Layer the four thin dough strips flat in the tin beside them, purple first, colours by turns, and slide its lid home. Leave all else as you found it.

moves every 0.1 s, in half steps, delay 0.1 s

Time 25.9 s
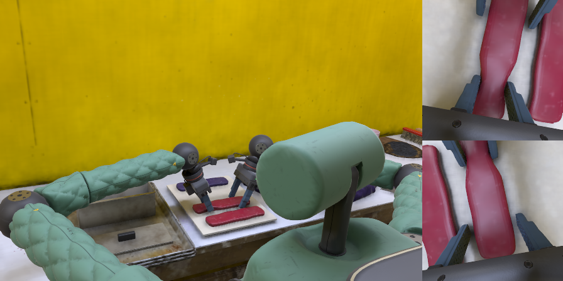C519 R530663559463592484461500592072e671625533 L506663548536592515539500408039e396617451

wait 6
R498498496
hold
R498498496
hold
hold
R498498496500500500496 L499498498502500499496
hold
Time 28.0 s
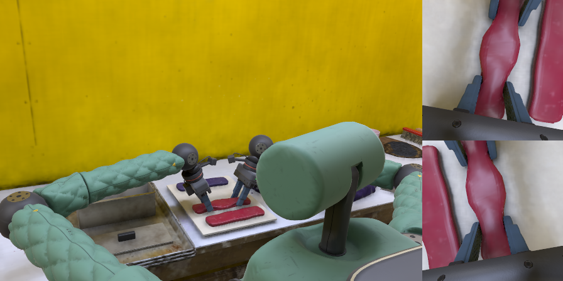C519 R530663559463592484461500592035e671625533 L506663548537592516539500408035e396618451

R485434491 L488434492
R475416487e466468516 L477418486e499490498
R464406482e455460521 L464406482e491460484
R457406481 L456408482
R470440486 L469438487
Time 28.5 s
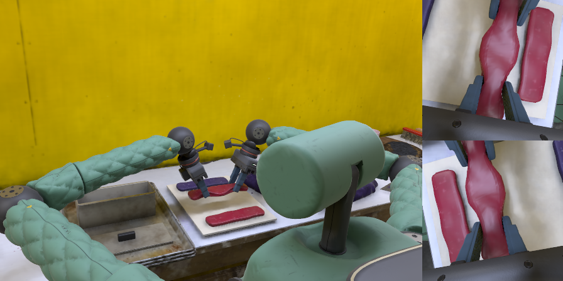C519 R526646557463592485461500592032e666618536 L501647546536592515539500408032e394611448

hold
R500498500
hold
R498496496
hold
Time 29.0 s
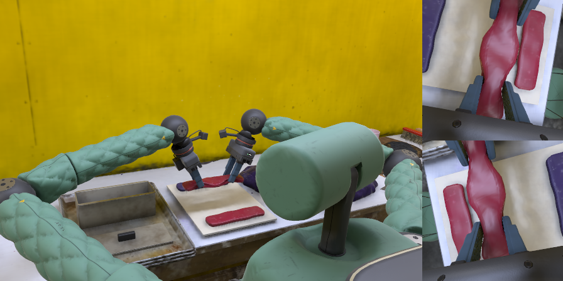C519 R522639556464592485461500592032e662615537 L498639545536592515539500408032e393606445

R491484493 L491484493
R481468491 L481468491
R454462482 L454462482
R420468475 L420468475500498500500
R395480470501500497500 L392480469
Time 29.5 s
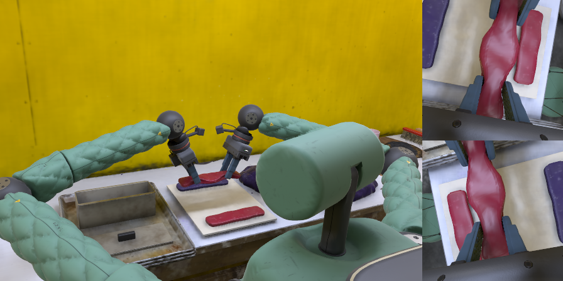C519 R517634554463592485461500592032e658613539 L493635544536592516539500408032e390605442

R386490469e387486530 L386492469501500502500e459512437
R386496469e385488526 L386498471499500503500e464510439
R388498471500498500500e381492521 L388498471e467512440
R388498471e381496517 L388498471
R388498471502500499500 L388498471499500503500
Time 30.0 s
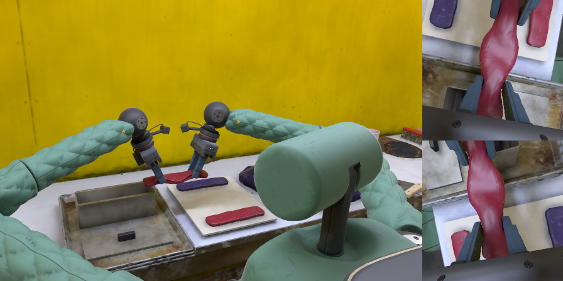C519 R489632547465592485460500592032e631608546 L464633536535592516540500408031e379606423

R389498472502500499500 L388498471
R389498472 L388498471499498503500
R393498473 L393498473
R395498472502500499500 L398496473e484510457
R413498478 L415498477e489506468
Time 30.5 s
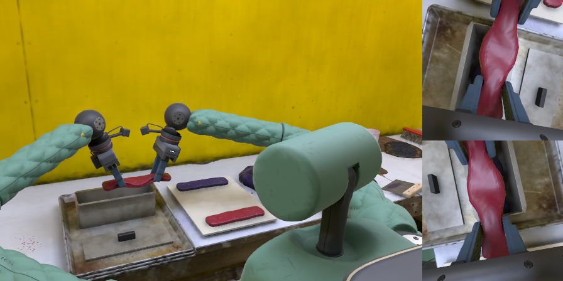C519 R458633540466593485459501591032e601606547 L434633529534593515541500409031e371610405

R437496483 L437496483e494504481
R468498491 L466498490
R492496497
L502494499499500503500
hold
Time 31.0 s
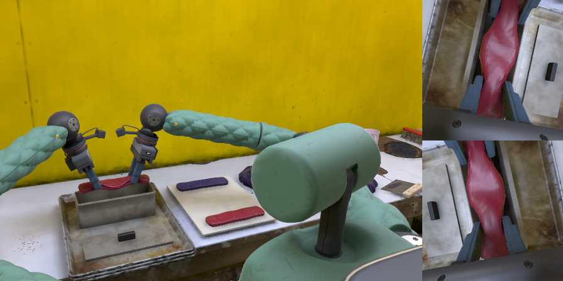C519 R443633536467593485460500591032e586604545 L419634525534593515541500409031e369610398

hold
hold
L504496498
R505496502 L507496501
R507496501
